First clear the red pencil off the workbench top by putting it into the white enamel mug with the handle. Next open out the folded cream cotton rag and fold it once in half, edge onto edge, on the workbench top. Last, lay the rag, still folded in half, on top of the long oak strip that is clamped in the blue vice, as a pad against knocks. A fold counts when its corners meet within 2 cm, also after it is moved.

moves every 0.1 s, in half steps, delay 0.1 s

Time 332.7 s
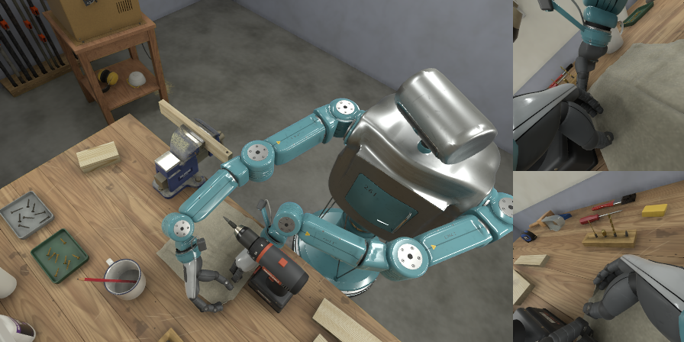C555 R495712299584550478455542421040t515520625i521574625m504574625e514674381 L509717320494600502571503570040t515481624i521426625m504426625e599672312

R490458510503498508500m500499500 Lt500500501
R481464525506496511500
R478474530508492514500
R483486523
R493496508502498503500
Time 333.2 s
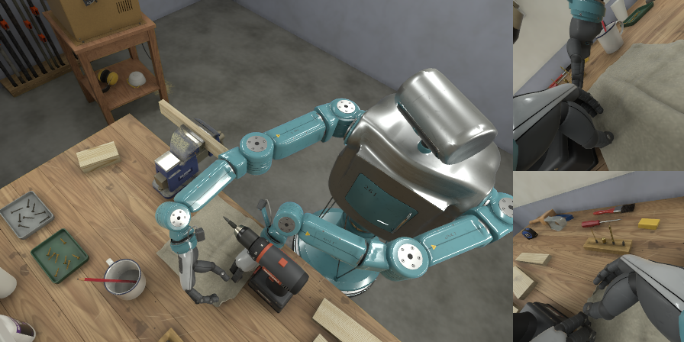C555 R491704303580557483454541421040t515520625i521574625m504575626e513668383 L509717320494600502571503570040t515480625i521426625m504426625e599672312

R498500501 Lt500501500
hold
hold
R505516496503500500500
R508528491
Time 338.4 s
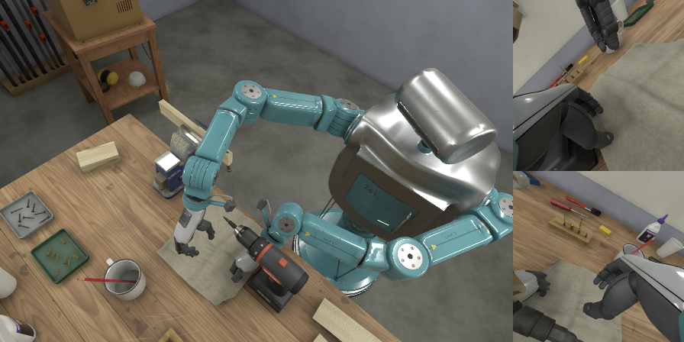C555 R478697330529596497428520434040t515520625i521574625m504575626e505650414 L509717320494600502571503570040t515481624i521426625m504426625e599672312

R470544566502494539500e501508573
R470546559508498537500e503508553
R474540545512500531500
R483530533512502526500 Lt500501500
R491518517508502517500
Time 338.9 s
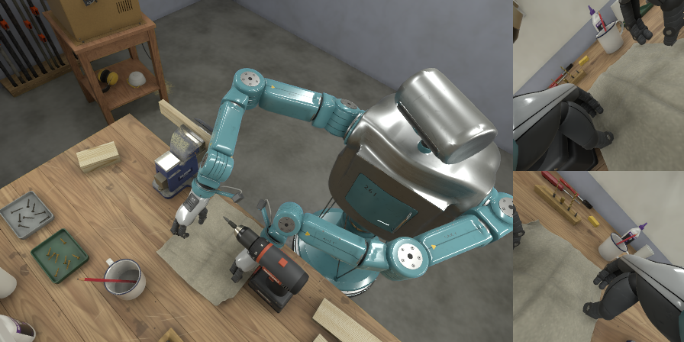C555 R470708345498600502427500432040t515520625i521574625m504575626e504653431 L509717320494600502571503570040t515481624i521426625m504426625e599672312

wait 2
R500500500
hold
R500502500 L500506500
Re500492497 Le502496503
Re502484496 Le505490509
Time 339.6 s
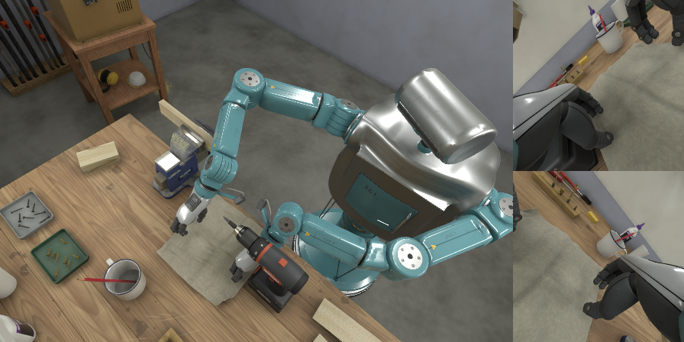C555 R469709346493600505426498432040t515520625i521574625m504575626e504654433 L509717320494600502571503570040t515481624i521426625m504426625e599672312

R499502498e504478495 Le505486516
Re505474494 Le506484521
R500502500e505472494 Le506482521
Re505476494 Le506482521
R500500500e504480495 L500504500e505486519
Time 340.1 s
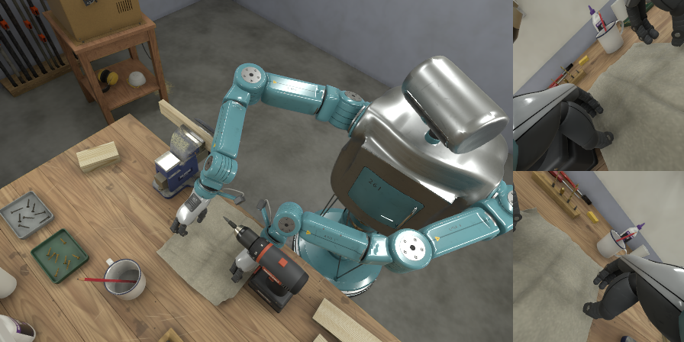C555 R469709346493600505426498432040t515520625i521574625m504575626e506648431 L509717320494600502571503570040t515481624i521426625m504426625e600668316

Re502484496 Le503490513
R500500500 L500502500
Lt500501500
hold
hold
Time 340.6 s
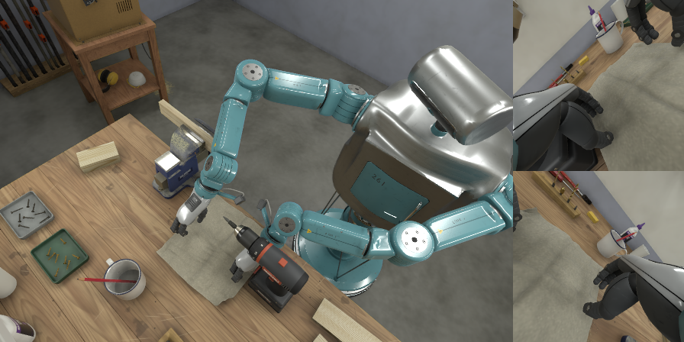C555 R469709346493600505426498432040t515520625i521574625m504575626e506645430 L509717320494600502571503570040t515481624i521426625m504426625e601665319

hold
hold
R497516490501510502500
R495534481501520502500
R497542480503520500500
R499536486503514500500
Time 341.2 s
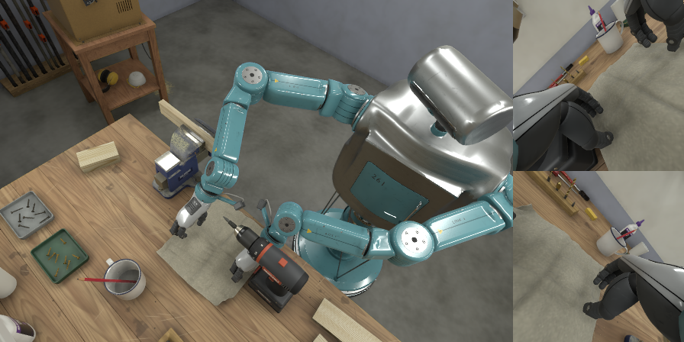C555 R469712345493600506422498437040t515520625i521574625m504575626e506646427 L509717320494600502571503570040t515481624i521426625m504426625e601665319

R499522493501508502500
Lt500501501
R504506505500502500500 L502502503
R510506513500502500500 L508502507500502500500
R520504522500504500500 L515504513500506500500
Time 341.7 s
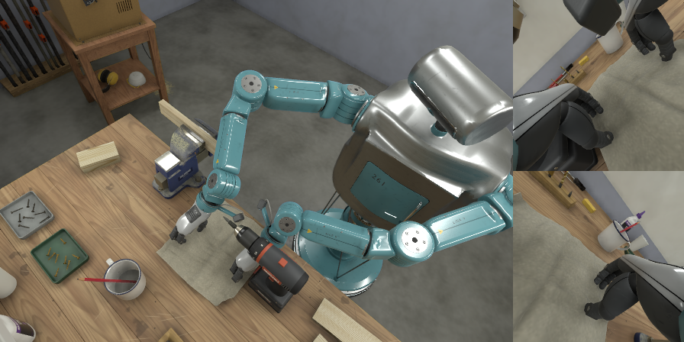C555 R469717343493599507417498444040t514520624i521574625m504575626e506648422 L509717320494600502571503570039t515480625i521426625m504426625e601665319

R527504532500506500500 L522504521500508500500
R530504535500508500500t501497500 L524504524500508500500t500503500
R530504535500508500500t501496500e502498529 L523504523500506500500
R524504527e502496526 L519504518500504500500t500504500
R515504519500502500500t501496500e502498519 L514502512499504498500
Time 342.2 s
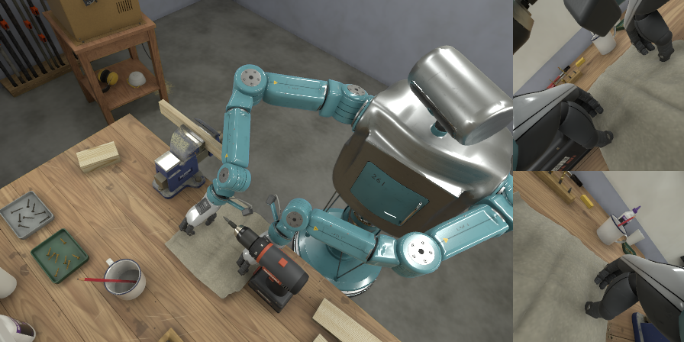C555 R475717350493599507414498448038t515521624i521574625m504575626e506648429 L514717325494600502575503566039t515479624i521426625m504426625e604666313

R507504509t500496500 L506502505
Rt500497501 Lt500503500
R502504503502500499500t500497501
hold
hold
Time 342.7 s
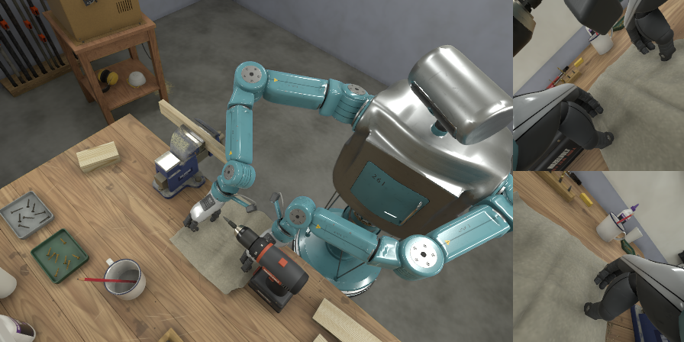C555 R477717352493599507414498449040t516519624i521574625m504575626e506647431 L516717326495600502576503565041t515482624i521426625m504426625e605666311

R509480505498498504500 L504480505499504506500
R518460514493498511500 L509460508499506511500
R531466524485496519500t499500500 L516458511498510520500t500499500
R539488533480494526500t500502500 L521474514497516525500t500498500
R538502536476492528500 L524488514496518528500
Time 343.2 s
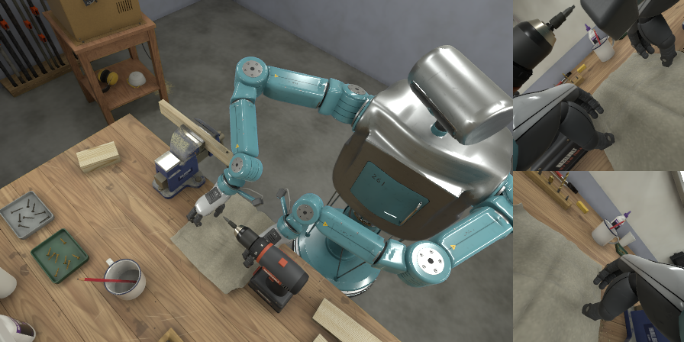C555 R480711355486599502415489448043t515517625i521574625m504575626e507647438 L517711328487599501578509562042t515483624i521426625m504426625e607665306

R536502533476490528500 L527492515495518529500
R532498528478488530500 L528494519493516531500
R526494523478488530500 L528496524493514531500e531518471
R518492517478486527500 L530498529492508529500e522520483
R514492515478484527500 L531500537489502529500e512530499
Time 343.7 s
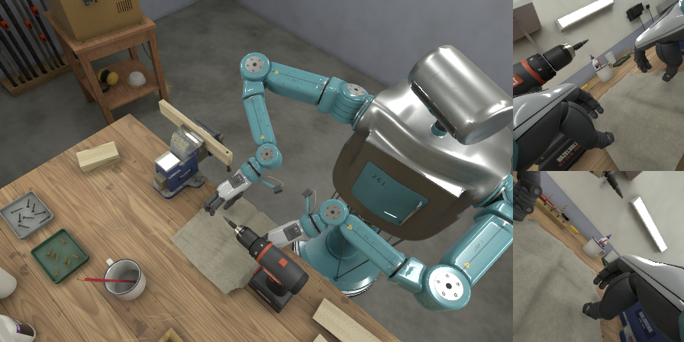C555 R488710362461590480427457447041t515519625i521574625m504575626e511655454 L523708333461592500581534548041t515481624i521426625m504426625e617670295

R516492521478484527500 L533504545485494527500e496536518
R522492528478480524500 L530508552484488525500e485548537
R538496546482476519500 L527510555483482523500e480560556
R551502562486472511500 L526512556482476519500e478566573
R554510567492474503500e572488583 L523514553484476515500e481564580
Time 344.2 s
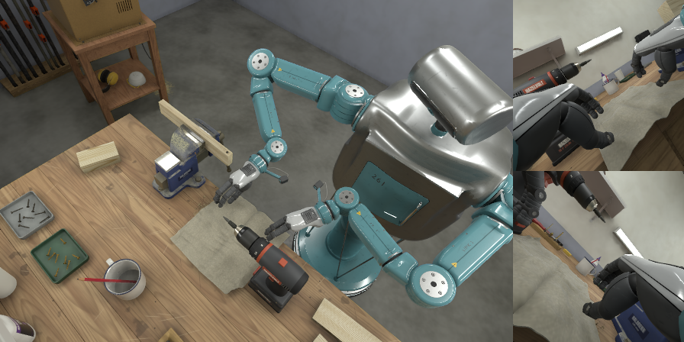C555 R494708368449574456448433447041t515519625i521574625m504575626e520659468 L531709344441579486567558547041t515481624i521426625m504426625e616681301

R548522559497478500500 L521520547485478514500e489560577
R529540534499486498500 L512534529492484509500e503554556
R511552514499494498500e483500485 L505542514496492505500e514548535
R501538502e474500477 L500532503e514530515
R502514499
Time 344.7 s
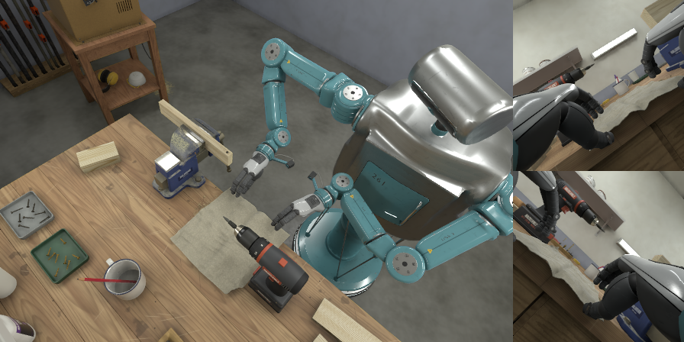C555 R504715380456572446457430442041t515519625i521574625m504575626e529657479 L535715353437571468552569550041t515481624i521426625m504426625e615696317

hold
hold
hold
hold
R495508494 L495504494
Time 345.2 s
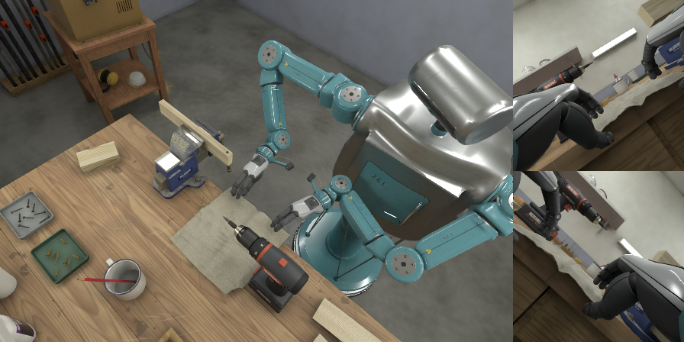C555 R504717380456572446457430442041t515519625i521574625m504575626e528657478 L535717353436570468552569550041t515481624i521426625m504426625e616697318

R489516489 L489510486e510512497
R484516482 L482510481e517520499
R481508479 L481506479e518520501
R481500479 L481500479e513514500
R482498481 L484498479e509508498
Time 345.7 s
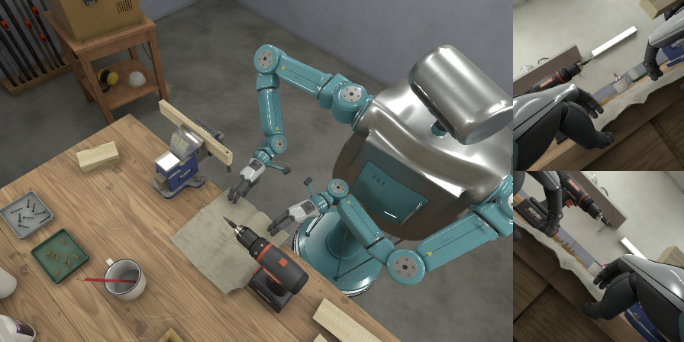C555 R501720376456572446457430442041t515519625i521574625m504575626e524658474 L532718349437570468552569550041t515481624i521426625m504426625e618700318

R490498487 L490498487e505504496
R496498495
L500500500
hold
hold
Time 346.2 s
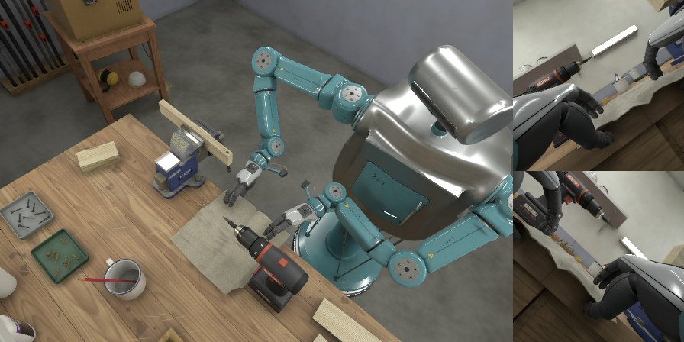C555 R499719374456572446457430442041t515519625i521574625m504575626e523659472 L529718347437570468552569550041t515481624i521426625m504426625e619702317

R502500503t500506500i500495500m500494500 L502500503t500495500i500505500m500505500
R504498505 L504498505e508512507
R504496505t500506500i500495500m500494500 L505498506t500495500i500505500m500505500e510516510
R504496505t500505499i500495500m500494499 L504498505t500496500i500505500m500505500e510516510
R502496503t500505500i500495500m500494500 L504498505t500496500i500505500m500505500e509514508
R502496503t500504500i500495500m500494500 L504498505t500496500i500505500m500505500e509514508
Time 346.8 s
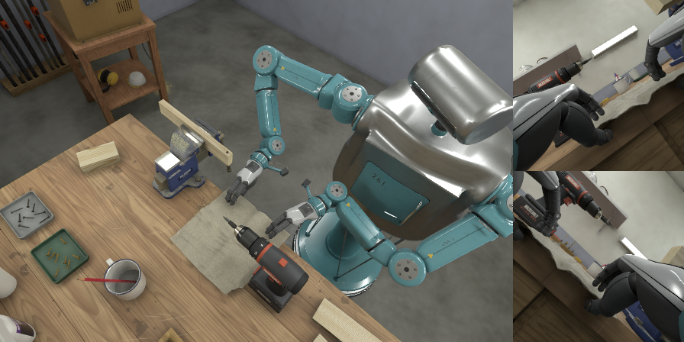C555 R500719375456572446457430442027t516526625i521568625m504568626e524659473 L530717348437570468552569550029t515476624i521432625m504432625e621704319

R502494503t499504500i500495500m500495500 L502498503t500495500i500506500m500505500e509512508
R502494503t499504500i500495500m500494500 L502498503t500495500i500506500m500505500e509510508
R502494503t500505500i500495500m500494500 L502496503t500495500i500506500m500505500e506506505
R502496503t500505500i500495500m500494500 L502498503t500495500i500506500m500505500
R502496503t500505500i500495500m500494500 L502498503t500495500i500506500m500505500
